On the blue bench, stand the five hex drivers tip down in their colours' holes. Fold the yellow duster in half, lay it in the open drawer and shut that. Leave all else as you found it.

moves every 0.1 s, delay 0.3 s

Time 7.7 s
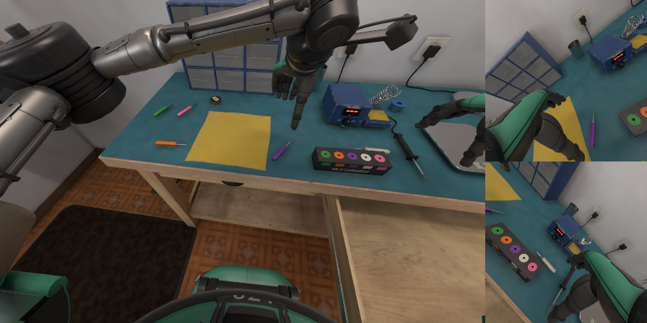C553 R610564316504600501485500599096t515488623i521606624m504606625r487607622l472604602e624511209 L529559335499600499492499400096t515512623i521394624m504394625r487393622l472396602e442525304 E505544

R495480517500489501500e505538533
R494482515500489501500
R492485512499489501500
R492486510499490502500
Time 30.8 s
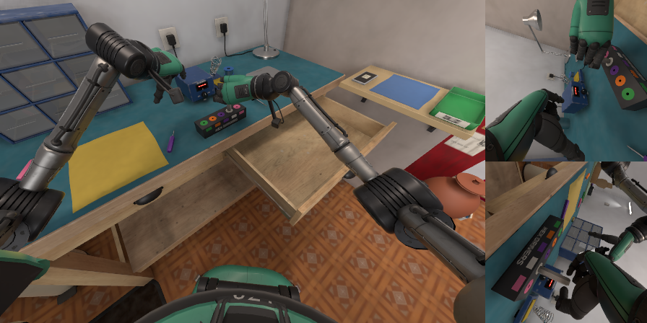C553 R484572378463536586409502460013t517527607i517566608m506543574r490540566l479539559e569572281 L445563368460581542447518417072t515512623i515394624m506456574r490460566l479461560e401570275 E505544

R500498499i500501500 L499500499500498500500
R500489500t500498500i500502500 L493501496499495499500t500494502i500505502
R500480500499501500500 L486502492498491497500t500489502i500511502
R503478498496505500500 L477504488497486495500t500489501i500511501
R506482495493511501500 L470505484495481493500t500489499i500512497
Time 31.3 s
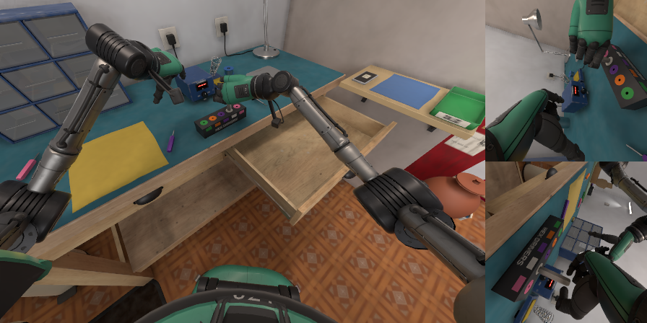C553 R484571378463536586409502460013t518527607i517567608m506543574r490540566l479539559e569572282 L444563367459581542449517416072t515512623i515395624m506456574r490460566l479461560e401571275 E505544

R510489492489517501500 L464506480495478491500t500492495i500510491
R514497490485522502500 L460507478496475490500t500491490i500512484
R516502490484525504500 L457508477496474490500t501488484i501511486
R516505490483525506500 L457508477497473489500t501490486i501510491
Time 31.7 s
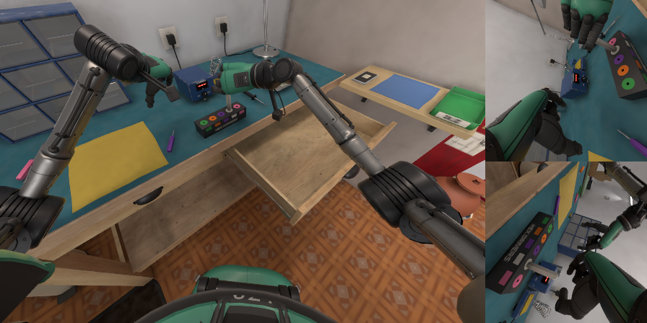C553 R486564377473542586405499470016t518525607i517568608m506543574r490540566l479539559e572569283 L434565361458586528471516406049t515498624i516411624m506456574r490460566l479461560e398572271 E505544

R516507490484525507500 L456508477498473489500t501488491i501510497
R517507491484525509500 L456508477499473489500t500493498i500500499
R518509491485525510500 L457507476500474489500t500494498i501504498m500500499r500500499l500500499
R519509490486525511500 L457507476501474489500t499501500i500503500m500501500l500499500
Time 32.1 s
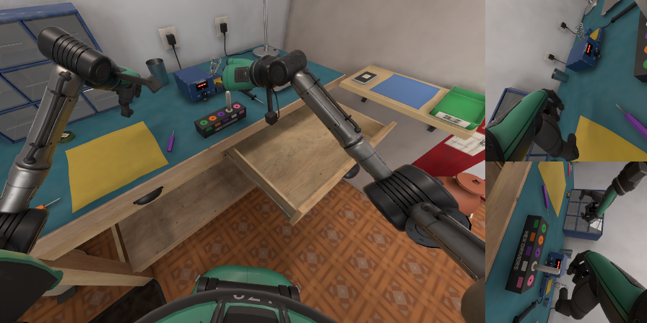C553 R495566372502564577401490511016t518525607i517568608m506543574r490540566l479539559e573571281 L414570349467594508515513402026t517482607i517427608m506456574r490460566l479461560e394574263 E505544

R519510490487525513500 L457508475503473490500t500499500l500500501
R520510490489525515500 L456508475504473490500t500499500i500502501m500500501l500500501
R521511490491525516500 L457508475504473491500t501496500
R521511490492524516500e502514487 L457508475505473491500t501495498i501506498m500500499r500500499l500500499
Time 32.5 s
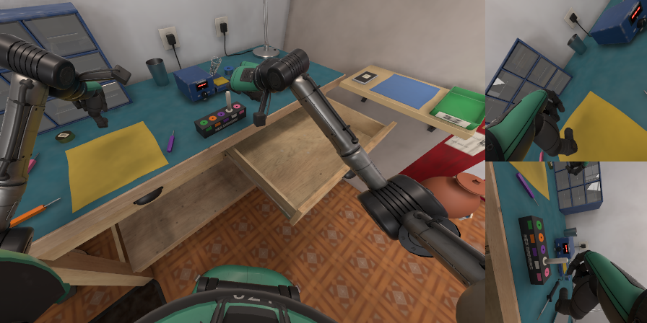C553 R504571367514580559415480548016t518525607i517568608m506543574r490540566l479539559e571577278 L396573339482598500553510416020t516479606i517431607m506457574r490460566l479461560e392577254 E505544

R521511489493524517500e503515484 L458508475507473492500t500499500i500501500m501500500r500500501
R522511489495524518500 L457509474507473493500t500498499i500502499m500500499r500501500
R522511488498523517500 L458509474508473494500t500501501i500497501m500500501r500500501
R521511489500521516500 L458509474509473494500
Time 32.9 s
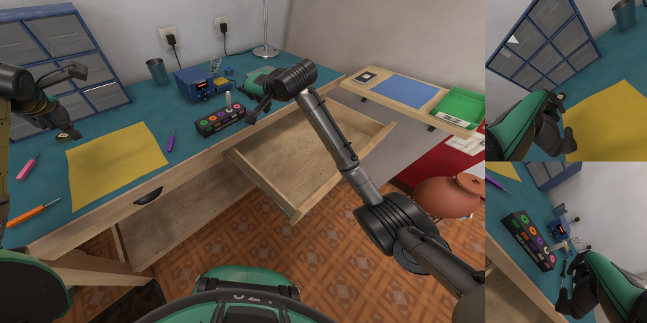C553 R513575363512589543444470577016t518525607i517568608m506543574r490540566l479539559e571583271 L379576328495600504582506443013t517474605i518434607m506457574r490460565l478461559e395583246 E505544

R518510490501518514500e504515479 L459509474509473495500e508510488
R515509491502515512500e505511482 L460509474509474496500e507508489
R512507493502512509500 L462508476509475498500
R509505495502509506500 L465507478509477499500
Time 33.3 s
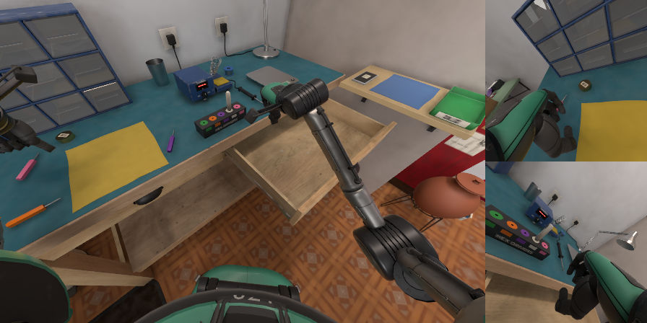C553 R522580358502592540479461590016t518525607i517568608m506543574r490540566l479539559e572591262 L361580318500599516598503480015t517475606i518432608m506457575r490460566l478461559e399588241 E505544

R504503497501504503500 L471507481508480499500
R501501499500501501500 L476506484506483500500
L481505488505487501500
L486503492504490501500
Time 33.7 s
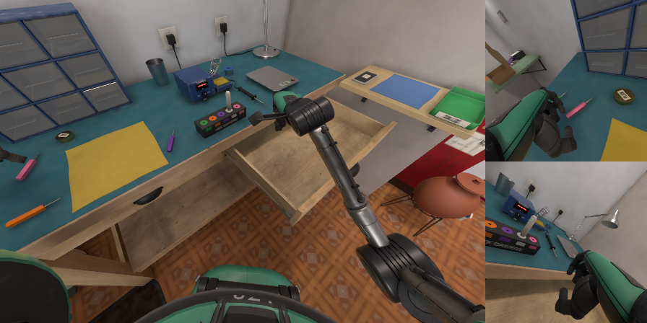C553 R525582356498591542495458590016t518525607i517568608m506543574r490540566l479539559e572595256 L348583310496596527600501510015t517475606i518431608m506457575r490460566l478461559e402591239 E505544

L493502495
L498500498
hold
hold
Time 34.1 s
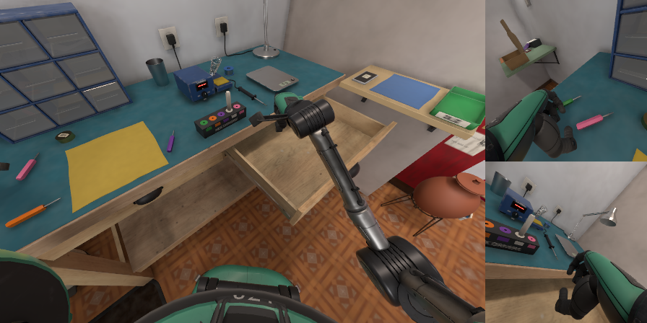C553 R525582356498591542495458591016t518525607i517568608m506543574r490540566l479539559e572595256 L340585305491594533596500527015t517475606i518431608m506457575r490460566l478461559e403592238 E505544

hold
L499510506500502500500
L499520511500504500500
L499524513500505500500e505504495
L499522512500505500500e504503495
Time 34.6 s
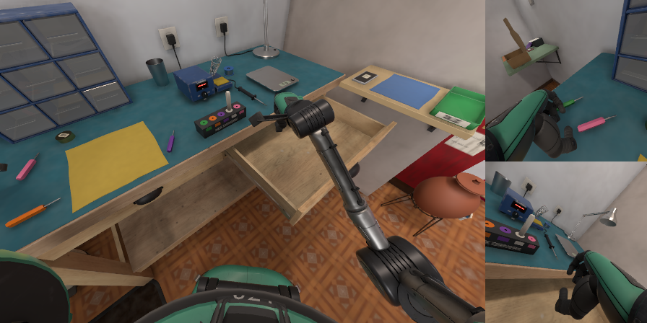C553 R525582356498591542495458591016t518525607i517568608m506543574r490540566l479539559e572594256 L340586306491594533597500526015t517475606i518431608m506457575r490460566l478461559e404592238 E505544

L500518508e504503496
L500515505500502500500
L500512502
L500509501
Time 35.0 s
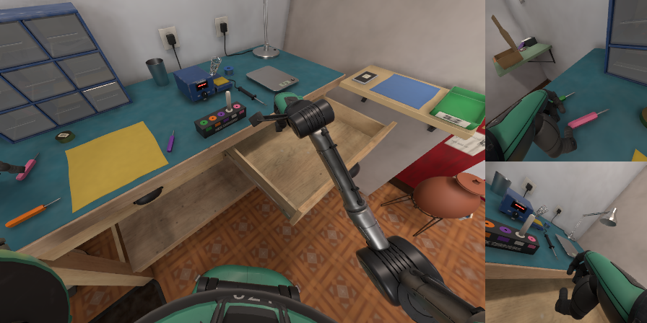C553 R525582356498591542495458591016t518525607i517568608m506543574r490540566l479539559e572594256 L340595311493594533598500520015t517475606i518431608m506457575r490460566l478461559e406594237 E505544

L500505500
hold
hold
hold
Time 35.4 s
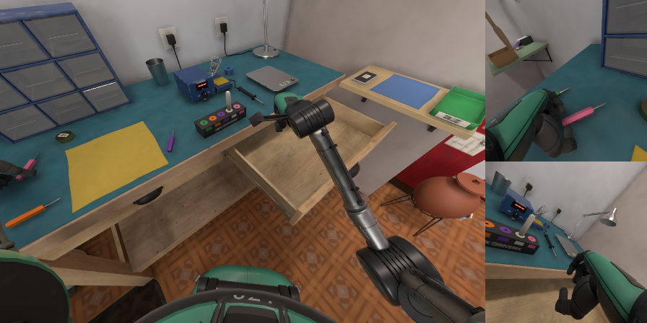C553 R525582356498591542495458591016t518525607i517568608m506543574r490540566l479539559e572594256 L340599312494594533598500519015t517475606i518431608m506457575r490460566l478461559e407595236 E505544

hold
hold
L501499500
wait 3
L500502500
L500503500
hold
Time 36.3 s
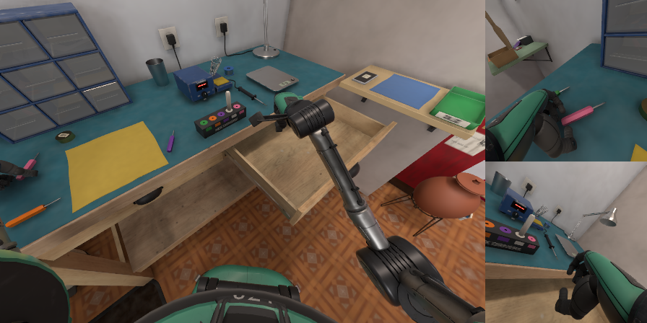C553 R525582356498591542495458591016t518525607i517568608m506543574r490540566l479539559e572594256 L340599312494594533598500519015t517475606i518431608m506457575r490460566l478461559e407595236 E505544

L500501500
L500500500
hold
hold
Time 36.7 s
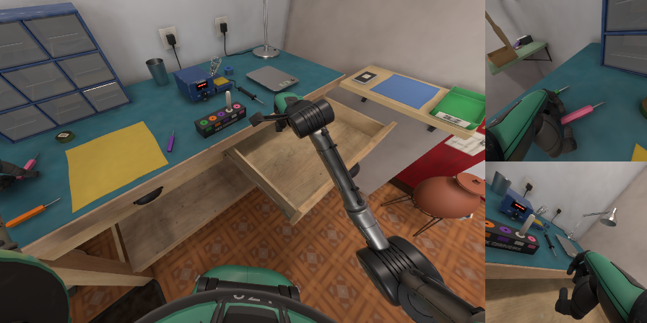C553 R525582356498591542495458591016t518525607i517568608m506543574r490540566l479539559e572594256 L340601312494594533598500519015t517475606i518431608m506457575r490460566l478461559e407595236 E505544

L500501500
L500503500
L500503500
hold
Li499500500
hold
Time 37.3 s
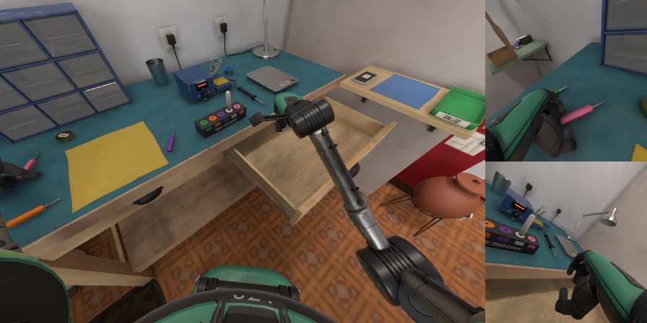C553 R525582356498591542495458591016t518525607i517568608m506543574r490540566l479539559e572594256 L340601312493594533598500519015t517474606i518431608m506457575r490460566l478461559e408595236 E505544

hold
L500500500
L500498500t500498500i500503500
Lt500495500i501505500
hold
Li500505500
Li500505500
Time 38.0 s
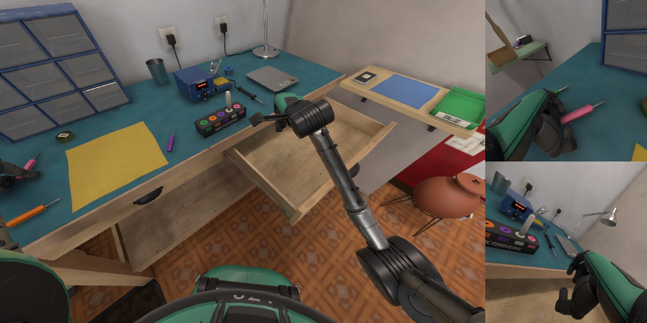C553 R525582356498591542495458591016t518525607i517568608m506543574r490540566l479539559e572594256 L340601312494594533598500519012t517473606i517434608m506457575r490460566l478461559e408595236 E505544

Lt500499500i500505500
Lt500498500i501505500
Lt500497500i501505500
Lt500501500i500501500
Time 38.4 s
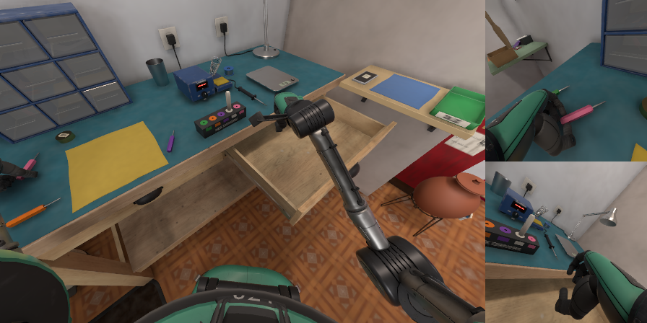C553 R525582356498591542495458591016t518525607i517568608m506543574r490540566l479539559e572594256 L340601312494594533598500519006t517469606i518440608m506457575r490460566l478461559e408595236 E505544

Lt500499499i500502498m500500498r500500498l501500499
Lm500500497r500500497l501500498
Lt500496499i500503499m500500497r500500497l500500497
Lm500500497r500500497
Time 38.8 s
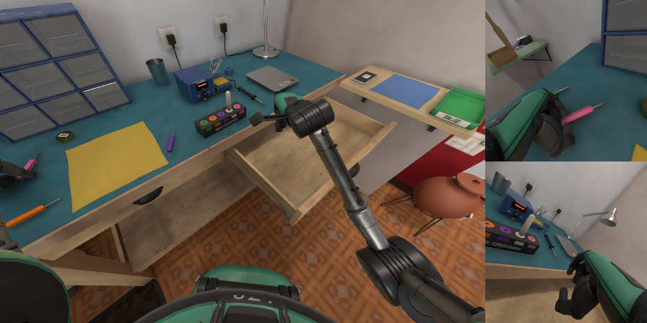C553 R525582356498591542495458591016t518525607i517568608m506543574r490540566l479539559e572594256 L340600312493594533598500519005t517469606i518441608m506457575r490460566l478461559e407595236 E505544

Lt500498499m500500497l500499498
Lr500499498
Lm500499498
hold
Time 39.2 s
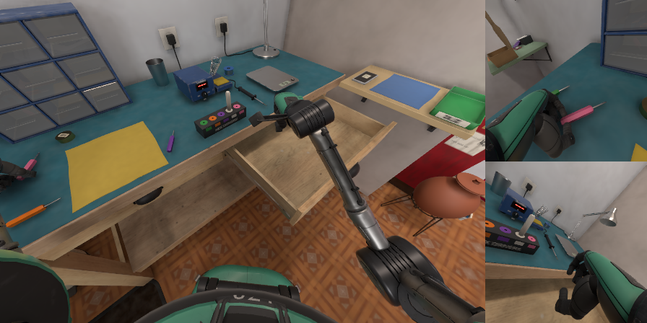C553 R525582356498591542495458591016t518525607i517568608m506543574r490540566l479539559e572594256 L340600312493594533598500519003t517467606i518442608m506457571r490460562l478461556e407595236 E505544

L500496500
L500487500
L504481502499504500500
L511481506497510500500
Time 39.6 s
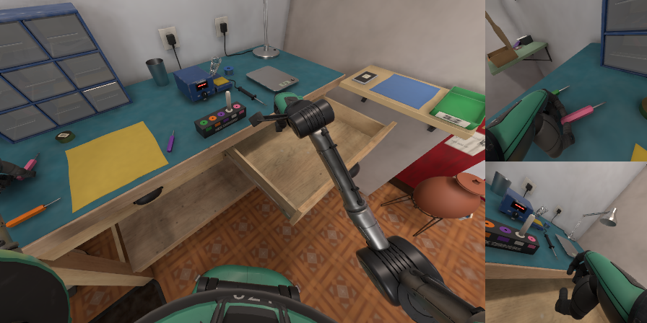C553 R525582356498591542495458591016t518525607i517568608m506543574r490540566l479539559e572594256 L340600312494594533598500519003t518467606i518442608m506456568r490459561l479460555e407595236 E505544

L520484510494516500500
L528485514491522500500
L533486517490526500500e486490501
L536487518490528501500
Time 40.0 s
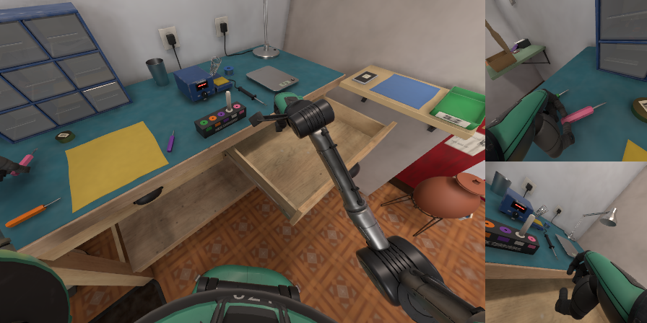C553 R525582356498591542495458591016t518525607i517568608m506543574r490540566l479539559e572594256 L345593314498596529600501506003t518467606i518442608m506456568r490459561l479460555e404593237 E505544

L536487518490528503500
L536487518490528504500
L536487518490528504500
L537487518491529505500
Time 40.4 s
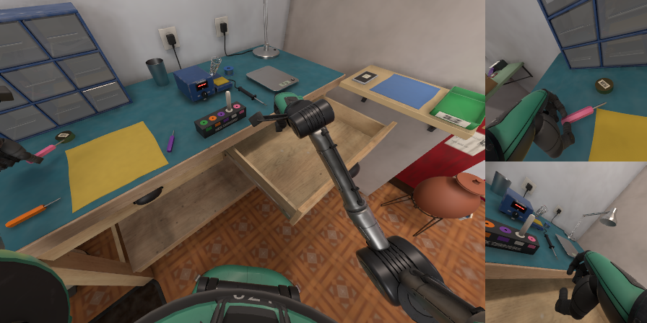C553 R525582356498591542495458591016t518525607i517568608m506543574r490540566l479539559e572594256 L360587321504599514595501467003t518467606i518442608m506456568r490459561l479460555e399589238 E505544

L537487518492529506500
L537487518493528507500
L537487517494528508500
L538487517494528508500
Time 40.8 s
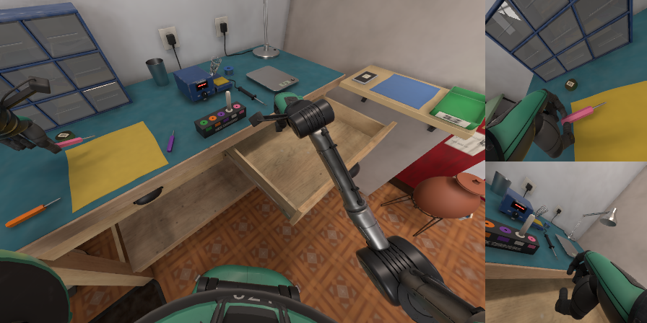C553 R525582356498591542495458591016t518525607i517568608m506543574r490540566l479539559e572594256 L375582328499600499573500432003t518467606i518442608m506456568r490459561l479460555e394583243 E505544

L538487517495528509500
L538487516497528509500
L538487516498528509500
L538487516499528510500
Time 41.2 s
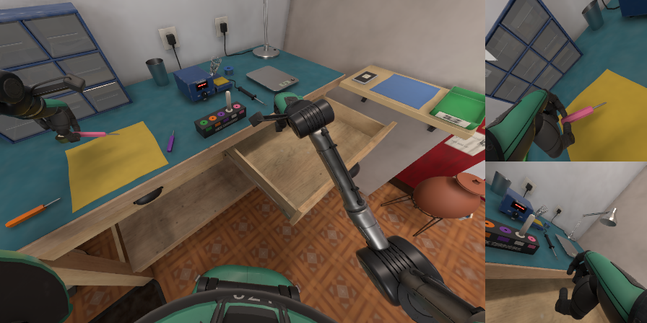C553 R525582356498591542495458591016t518525607i517568608m506543574r490540566l479539559e572594256 L388577334486599493544500410003t518467606i518442608m506456568r490459561l479460555e390577249 E505544

L538487516500528510500
L538487515501528510500
L538487515502528510500
L538487514503528510500
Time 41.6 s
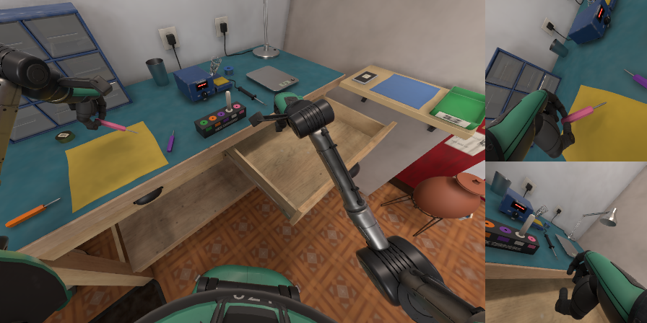C553 R525582356498591542495458591016t518525607i517568608m506543574r490540566l479539559e572594256 L405571342468595500500500400003t518467606i518442608m506456568r490459561l479460555e388571255 E505544

L537488514504528509500
L537488514505528508500
L537487515506529508500
L536487514507529508500
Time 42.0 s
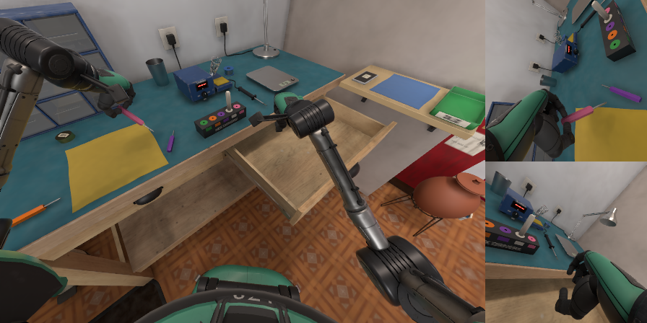C553 R525582356498591542495458591016t518525607i517568608m506543574r490540566l479539559e572594256 L419567348457589515465499407003t518467606i518442608m506456568r490459561l479460555e389568262 E505544

L535488514508528507500
L535488514509528506500
L535487514510528505500
L534487514510529504500
